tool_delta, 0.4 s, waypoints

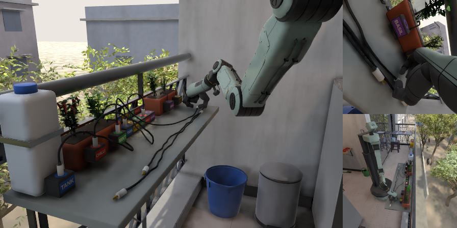R 126 361 1338, 10 88 46, -96 -3 28, 9, tips 22 36 129, 23 77 131, 7 52 90, -13 48 80. Base. Camera 371, 0 28 96, 100 0 0

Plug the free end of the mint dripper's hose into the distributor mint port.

R500509500500500500499i500501500m500500500r500500500 B500500500
